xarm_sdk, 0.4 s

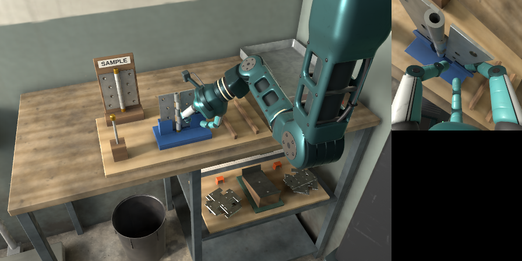R 466 -8 83, 56 4 -82, -7 -99 -10, 35, tips 0 -25 152, 23 13 152, -23 13 152. Base. Camera -194 428 698, 64 -42 -64, -56 -83 -2
arm.set_servo_cartesian([466.3, -8.1, 83.1, -173.1, -33.9, -8.1])
arm.set_gripper_position(202)
arm.move_thumb(0.0, -25.0, 152.0)
arm.move_index(23.1, 13.3, 152.3)
arm.move_middle(-22.5, 13.0, 152.2)
base.move(0.0, 0.0, 0.0)

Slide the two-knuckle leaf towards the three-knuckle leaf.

arm.set_servo_cartesian([466.9, -4.6, 82.0, -173.0, -33.8, -8.0])
arm.set_gripper_position(190)
arm.move_thumb(0.0, -25.2, 152.1)
arm.move_index(20.7, 11.9, 151.8)
arm.move_middle(-22.7, 13.6, 152.3)
